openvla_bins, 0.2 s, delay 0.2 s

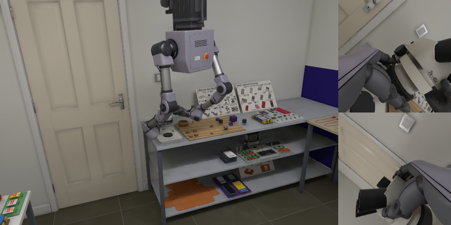R 7 -25 1961, -94 5 -35, -33 -46 82, 73, tips 15 4 124, 25 94 125, 5 90 125, -12 43 56, -28 41 51. L -30 69 1972, 79 -25 56, 61 24 -76, 96, tips 14 9 124, 26 -103 125, 5 -104 125, -16 -100 122, -38 -94 107. Base. Camera 1639, -5 -94 -33

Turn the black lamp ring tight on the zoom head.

128 128 128 128 128 128 154 128 128 128 128 128 128 128 128 128 128 128 128 128 128 128 131 127 130 130 175 145 255 128 128 128 128 128 128 128 128 128 128 128 128 128 128 128 128 128 128
